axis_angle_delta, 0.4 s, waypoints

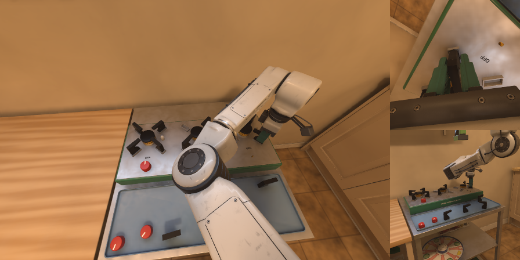R 843 -10 890, 0 0 -100, -87 49 0, 22. Base. Head 10 54. Camera 514 208 1329, 58 10 -81, 17 -98 0

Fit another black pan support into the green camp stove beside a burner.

position: -0.6 -0.1 2.8; rotation: -0.02 0.02 1.00 1.6
